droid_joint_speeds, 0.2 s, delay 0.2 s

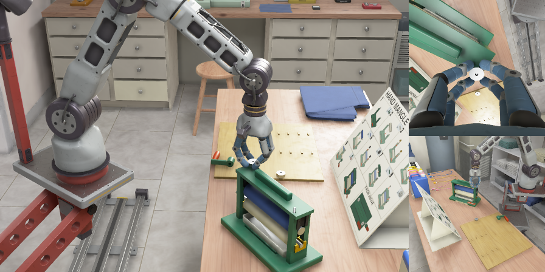R joints 67 25 104 0 51 -167, 496 -488 198, 0 0 -100, -18 98 0, 10, tips 18 -13 146, 18 13 146, -18 13 146, -18 -13 146. Torso joints 404. Base. Camera -551 -1165 947, 68 55 -47, 63 -78 -1

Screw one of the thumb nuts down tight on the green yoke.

[0.00, 0.00, 0.00, -0.01, -0.01, 2.07, 1.00, 0.001, 0.035, -0.018, 0.000, -0.046, -0.027, 0.000, -0.048, -0.029, 0.000, 0.049, -0.029, 0.000, 0.000, 0.000, 0.00]
